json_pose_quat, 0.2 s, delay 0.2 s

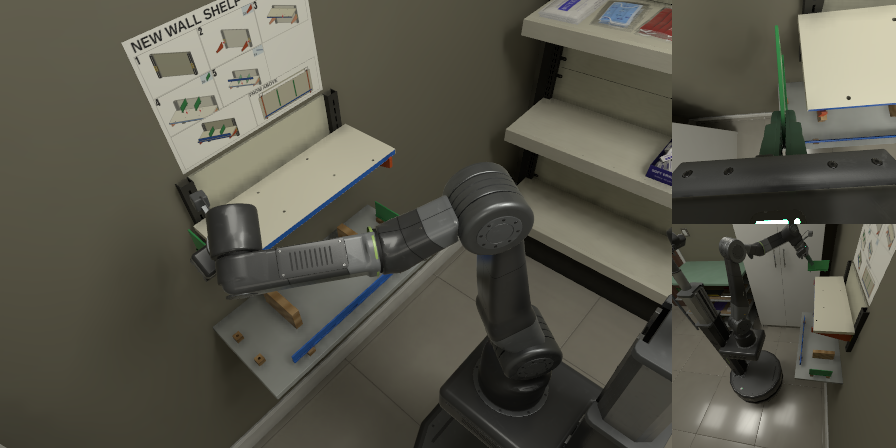R 515 365 1193, 60 1 -80, 1 -100 0, 3. Base. Camera -109 535 1858, 56 -41 -72, -68 -72 -13
{"arm": {"position": [0.515, 0.365, 1.193], "rotation": [0.002, -0.949, -0.004, -0.316], "gripper": 0.003}, "base": [0.000, 0.000, 0.000]}

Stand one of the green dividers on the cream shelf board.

{"arm": {"position": [0.549, 0.287, 1.218], "rotation": [0.001, -0.948, -0.003, -0.317], "gripper": 0.000}}
